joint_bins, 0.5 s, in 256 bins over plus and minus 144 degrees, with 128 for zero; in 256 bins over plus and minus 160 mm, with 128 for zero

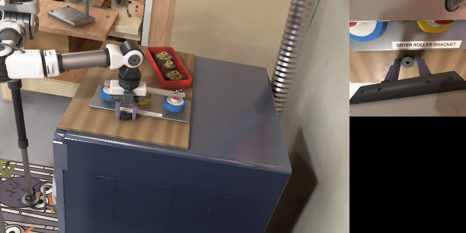R joints 82 96 -84 106 -83 94 -77, 664 -235 26, 0 0 -100, 98 20 0, 42. Torso joints 677. Base. Camera 784 -1221 773, 3 81 -59, 99 7 15

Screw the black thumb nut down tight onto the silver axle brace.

128 128 128 128 128 128 128 9 128 128 128 128
